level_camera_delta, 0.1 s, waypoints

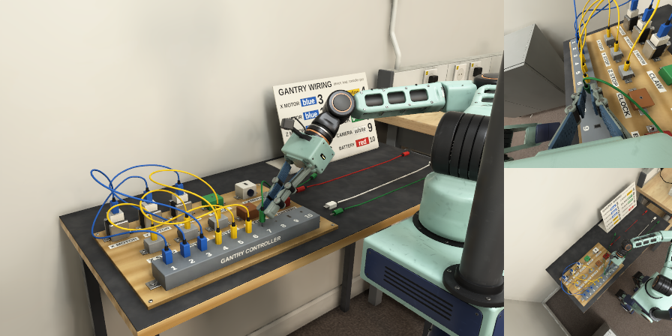R 35 429 847, -58 67 -47, -59 5 80, 13. Base. Camera 514, 0 37 93, 100 1 0

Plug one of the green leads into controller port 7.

R501506500500500500487 B500500500
